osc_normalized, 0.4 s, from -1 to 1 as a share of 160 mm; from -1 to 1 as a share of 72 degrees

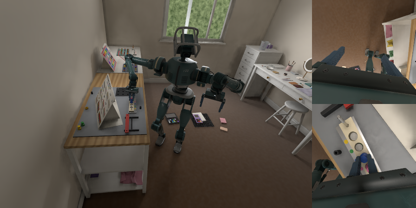R 343 -349 72, 27 6 -96, 25 -97 1, 20. L 478 328 318, 0 0 -100, 0 -100 0, 110. Base. Camera 1379 286 906, -76 -28 -59, -40 92 7

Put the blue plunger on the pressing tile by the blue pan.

[0.000, 0.000, -0.028, 0.000, 0.000, 0.000, 0.74, 0.000, 0.000, 0.000, 0.000, 0.000, 0.000, -1.00, 0.000, 0.000, 0.000]
